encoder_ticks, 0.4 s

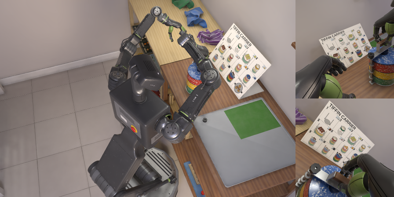R joints 113 -3 -95 70 74 -101 94, 542 45 1070, 2 -9 -100, 89 -45 6, 13, tips 15 32 125, 24 60 125, 7 60 125, -10 43 56, -22 42 51. L joints 76 41 -33 58 97 -90 -19, 587 280 1069, -14 -44 -89, -77 62 -18, 60, tips 15 -9 125, 21 -85 125, 4 -84 125, -12 -85 122, -27 -87 109. Torso joints 368. Base. Camera -470 -662 2286, 38 47 -80, 74 -67 -4
3329,2009,962,2850,2886,902,3121,13,15,32,125,24,60,125,7,60,125,-10,43,56,-22,42,51,2907,2519,1668,2708,3154,1022,1829,60,15,-9,125,21,-85,125,4,-84,125,-12,-85,122,-27,-87,109,368,0,0,2048

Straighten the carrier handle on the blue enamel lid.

3321,2037,970,2890,2879,919,3152,0,16,48,120,23,53,123,6,50,121,-11,42,56,-22,42,51,2907,2520,1668,2708,3154,1022,1829,60,15,-9,124,21,-85,125,4,-85,125,-12,-86,122,-27,-86,109,368,0,0,2048
